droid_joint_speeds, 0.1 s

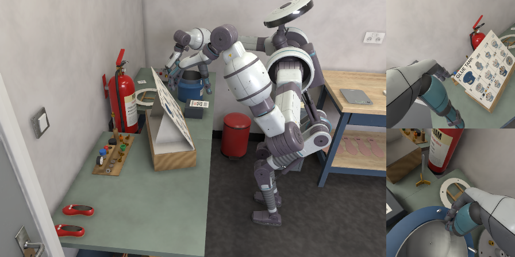R joints 105 38 -68 100 72 -90 30, 740 -102 163, -31 -16 -94, 83 43 -35, 0, tips 22 45 154, 33 64 154, 6 65 154. L joints 21 78 60 110 87 -105 11, 472 621 464, 1 0 -100, -100 0 -1, 119, tips 21 14 152, 30 -130 154, 6 -130 154. Torso joints 401. Base. Camera 214 1680 1006, 19 -81 -56, -97 -24 3

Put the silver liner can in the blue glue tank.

[0.00, 0.00, 0.00, 0.00, 0.00, 0.00, 0.00, 1.00, -0.003, -0.016, -0.004, 0.004, 0.016, 0.000, 0.000, 0.000, 0.000, 0.00, 0.00, 0.00, 0.00, 0.00, 0.00, 0.00, 0.00, 0.000, 0.000, 0.000, 0.000, 0.000, 0.000, 0.000, 0.000, 0.000, 0.000, 0.000, 0.000, 0.00]
